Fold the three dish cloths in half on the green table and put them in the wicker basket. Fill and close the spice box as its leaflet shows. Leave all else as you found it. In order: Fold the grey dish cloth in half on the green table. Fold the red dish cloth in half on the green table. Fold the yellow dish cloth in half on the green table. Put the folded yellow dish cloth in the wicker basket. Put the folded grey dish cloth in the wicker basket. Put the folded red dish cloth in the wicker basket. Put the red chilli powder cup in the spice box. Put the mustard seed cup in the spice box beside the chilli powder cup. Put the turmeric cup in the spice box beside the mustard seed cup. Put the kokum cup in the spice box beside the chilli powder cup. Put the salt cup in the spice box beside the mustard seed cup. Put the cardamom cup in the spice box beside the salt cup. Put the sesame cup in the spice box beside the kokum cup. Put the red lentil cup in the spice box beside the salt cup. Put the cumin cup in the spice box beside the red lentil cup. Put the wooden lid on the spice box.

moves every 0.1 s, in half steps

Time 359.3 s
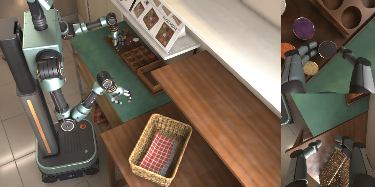C548 R490819526540590516588457520033t500474645i512525647m488525646e415820488 L474851683521597494470500405057t500538645i512464646m488463646e386809668

Lt500496500i500504500m500504500
Lt500489500i500511500m500512500
Lt500496500i500503500m500503500
Lt500498500i500502500m500502500
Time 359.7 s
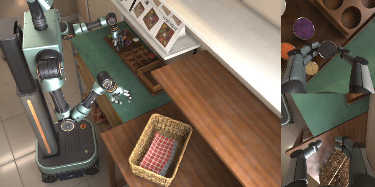C548 R490819526540590516588457520033t500474645i512525647m488525646e415820488 L475851683521597494470500405045t500532645i512469646m488469646e386809668

Lt500496500i500504500m500505500
Lm500505500
hold
Li500502500m500501500
Lt500492498i500505499m500505499
Lt500487497i500509498m500509498
Lt500487496i500510497
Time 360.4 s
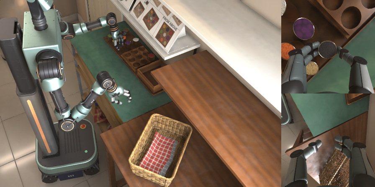C548 R490819526540590516588457520033t500474645i512525647m488525646e415820488 L475851683521597494470500405039t500528645i512471647m488472647e386809668

Lt500487496i500512497m500511497
hold
hold
L498484500
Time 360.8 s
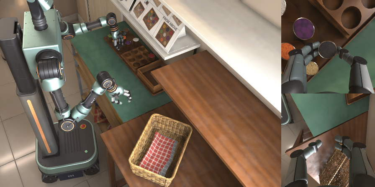C548 R490819526540590516588457520033t500474645i512525647m488525646e415820488 L474851683521598493470500405038t500528645i512472646m488473646e386809668

L500472500
L502464498
L506466497
L519470492
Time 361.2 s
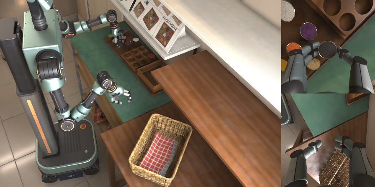C548 R490819526540590516588457520033t500474645i512525647m488525646e415820488 L476844682521597494470500405038t500528645i512472646m488473646e387807670

L534474488
L542482486500498500500
L544490485500496500500
L546496483500496500500
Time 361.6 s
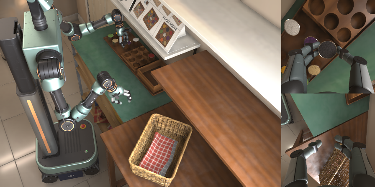C548 R491819526540590516588457520033t500474645i512525647m488525646e415820488 L485842679521597494472500404038t500528645i512472646m488473646e398808665

L548498483500496498500
L550496483500496498500
L552496482500496500500
L552498482500496500500
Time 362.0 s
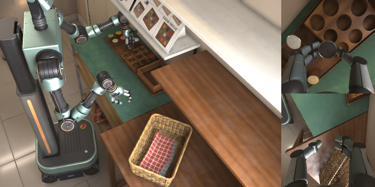C548 R490819526540590516588457520033t500474645i512525647m488525646e415820488 L497842676521597494475499403038t500528645i512472646m488473646e409807658

L554498482500496500500
L552496482502496500500
L550496483502496498500
L548496483500496498500
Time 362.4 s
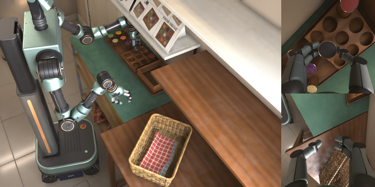C548 R490819526540590516588457520033t500474645i512525647m488525646e415820488 L508842672522597495478500403038t500528645i512472646m488473646e420803652

L548496485500496500500
L546498485
L542498485500498498500
L538496488500498498500
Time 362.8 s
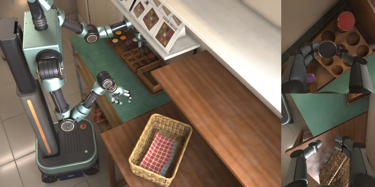C548 R491819526540590516588457520033t500474645i512525647m488525646e415820488 L517842669522598495479500402038t500528645i512472646m488473646e429797648

L531498489
L525506491
L519512492
L510508497
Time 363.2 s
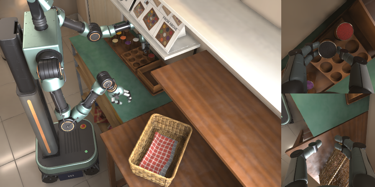C548 R490819526540590516588457520033t500474645i512525647m488525646e415820488 L524844667522597495480500402038t500528645i512472646m488473646e435792646

hold
hold
hold
L498498502
L498500502
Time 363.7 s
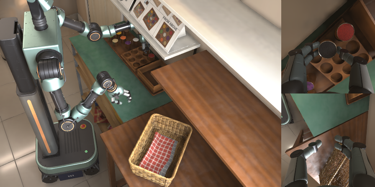C548 R490819526540590516588457520033t500474645i512525647m488525646e415820488 L524844668522597495480500402038t500528645i512472646m488473646e435792646

L498504502
L496508500
L496508500
L498508500
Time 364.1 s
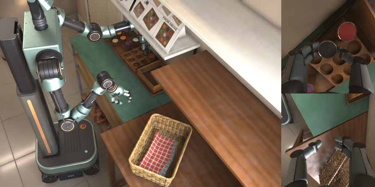C548 R490819526540590516588457520033t500474645i512525647m488525646e415820488 L524846668522597495480500402038t500528645i512472646m488473646e435792646

L498508500
L498508500
L498508500
L498504498
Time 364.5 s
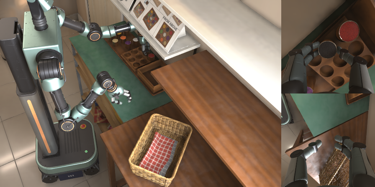C548 R490819526540590516588457520033t500474645i512525647m488525646e415820488 L524848668522597495480500402038t500528645i512472646m488473646e435792646

L498500498
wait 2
Lt500493499i500506499m500505499
L496498500t500501500i500501500m500501500
Lt500502500i500498500m500499500
L498498500t500502500i500497500m500497500
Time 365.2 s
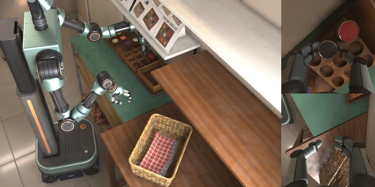C548 R490819526540590516588457520033t500474645i512525647m488525646e415820488 L524848668522597496480500402040t500529645i512471647m488472646e435792646

Lt500503500i500496500m500496500
L498496500
Lt500503500
Lm500498500
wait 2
L498494500
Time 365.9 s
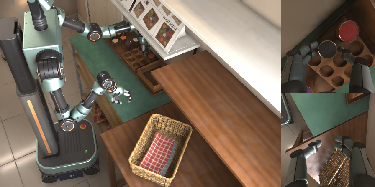C548 R490819526540590516588457520033t500474645i512525647m488525646e415820488 L524848668522597495480500402049t500534645i512467646m488467646e435792646

L498488500
L498478498
L496472498
L494468503
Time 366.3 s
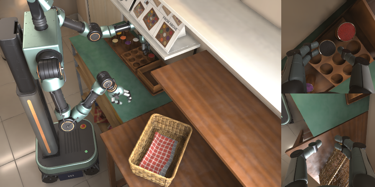C548 R490819526540590516588457520033t500474645i512525647m488525646e415820488 L524844668522597496480500402049t500534645i512467646m488467646e435792646

L487470511t500504500i500496500m500496500
L480478518
L473486523
L469494527
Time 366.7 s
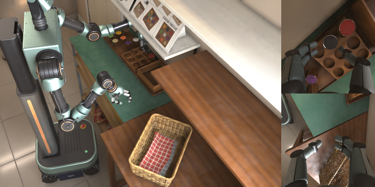C548 R490819525540590516588457520033t500474645i512525647m488525646e415820488 L521840670522597496480500402055t500537645i512464646m488464646e432794649

L469496529500502500500
L464498532
L462496534500502500500
L460496538500502500500
